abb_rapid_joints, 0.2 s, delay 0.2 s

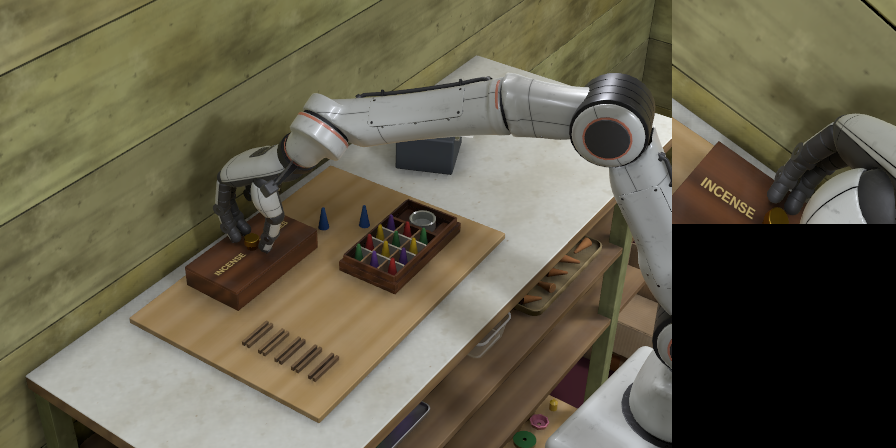R joints -24 21 86 -32 42 20, 723 260 78, 5 0 -100, 99 9 5, 33, tips 22 39 177, 33 94 178, 9 93 178, -14 57 94, -30 56 85. Torso joints 304. Camera -393 1241 1182, 55 -59 -59, -74 -68 -2
MoveAbsJ [-23.6,20.7,86.3,-31.6,42.4,19.9], vmax, fine, tool0;
g_MoveTo 32.9;
Set_thumb [21.6,39.2,176.8];
Set_index [33.5,93.6,178.1];
Set_middle [8.6,93.2,177.6];
Set_ring [-13.9,56.8,94.0];
Set_little [-30.4,55.6,84.9];
Set_torso [303.6];

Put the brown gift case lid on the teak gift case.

MoveAbsJ [-23.7,20.7,86.4,-31.6,42.3,20.0], vmax, fine, tool0;
g_MoveTo 18.7;
Set_thumb [21.7,47.6,176.9];
Set_index [33.5,85.9,178.2];
Set_middle [8.6,86.3,177.7];
Set_ring [-14.0,56.5,93.7];
Set_little [-29.6,55.0,84.2];
